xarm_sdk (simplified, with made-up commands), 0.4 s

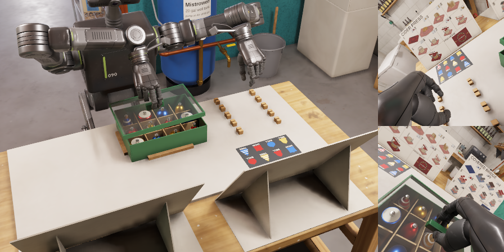R 453 26 1007, 13 4 -99, 99 -3 13, 9, tips 16 34 124, 24 57 125, 6 58 125, -10 42 56, -22 42 51. L 474 354 1027, 5 0 -100, -100 -9 -5, 17, tips 15 -24 124, 15 -70 125, 7 -43 74, -10 -40 66, -21 -39 60. Base. Camera 1575 -297 1852, -72 28 -63, 37 93 -1
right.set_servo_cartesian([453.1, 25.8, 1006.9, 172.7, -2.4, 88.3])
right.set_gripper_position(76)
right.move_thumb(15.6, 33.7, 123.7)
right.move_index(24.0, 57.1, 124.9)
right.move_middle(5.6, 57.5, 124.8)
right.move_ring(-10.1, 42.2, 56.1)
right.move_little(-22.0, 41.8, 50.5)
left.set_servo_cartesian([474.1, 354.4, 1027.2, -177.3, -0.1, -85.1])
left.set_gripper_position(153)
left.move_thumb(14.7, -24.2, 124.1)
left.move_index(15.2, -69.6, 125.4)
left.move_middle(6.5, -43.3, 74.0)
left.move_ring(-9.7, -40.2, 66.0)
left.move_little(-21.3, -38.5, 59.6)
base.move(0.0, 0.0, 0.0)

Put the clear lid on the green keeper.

right.set_servo_cartesian([457.3, 29.5, 991.0, 172.7, -2.2, 89.0])
right.set_gripper_position(0)
right.move_thumb(17.3, 55.0, 115.6)
right.move_index(22.0, 47.0, 120.9)
right.move_middle(5.3, 47.9, 120.3)
right.move_ring(-10.5, 41.7, 56.8)
right.move_little(-21.4, 41.4, 50.8)
left.set_servo_cartesian([474.2, 354.3, 1027.1, -177.4, 0.0, -85.1])
left.set_gripper_position(151)
left.move_thumb(14.7, -24.3, 124.2)
left.move_index(15.0, -69.8, 125.3)
left.move_middle(6.5, -43.5, 74.2)
left.move_ring(-9.7, -40.2, 66.2)
left.move_little(-21.0, -38.5, 59.7)
